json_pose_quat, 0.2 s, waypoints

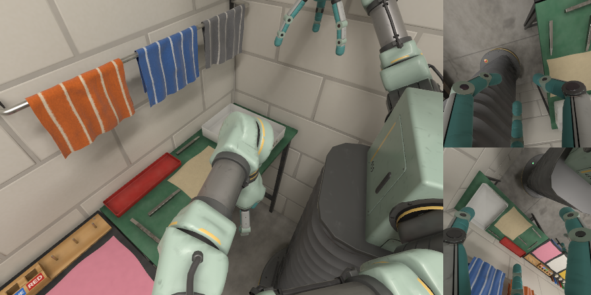R 318 -212 1387, 0 0 -100, 0 100 0, 142, tips 0 -82 147, 71 41 147, -71 41 147. L 357 158 1120, 0 0 -100, 100 0 0, 59, tips 0 38 146, 32 -19 146, -32 -19 146. Base. Camera 271 424 1625, 30 -63 -72, -91 -40 -3
{"right": {"position": [0.318, -0.212, 1.387], "rotation": [0.001, 0.000, 1.000, 0.002], "gripper": 0.142, "thumb": [0.000, -0.082, 0.147], "index": [0.071, 0.041, 0.147], "middle": [-0.071, 0.041, 0.147]}, "left": {"position": [0.357, 0.158, 1.120], "rotation": [0.001, -0.707, -0.707, -0.001], "gripper": 0.059, "thumb": [0.000, 0.038, 0.146], "index": [0.032, -0.019, 0.146], "middle": [-0.032, -0.019, 0.146]}, "base": [0.000, 0.000, 0.000]}

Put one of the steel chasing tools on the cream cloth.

{"right": {"position": [0.322, -0.206, 1.387], "rotation": [-0.001, 0.000, 1.000, 0.000]}, "left": {"position": [0.361, 0.163, 1.118], "rotation": [0.002, -0.711, -0.703, -0.001]}, "base": [0.085, 0.062, -0.173]}
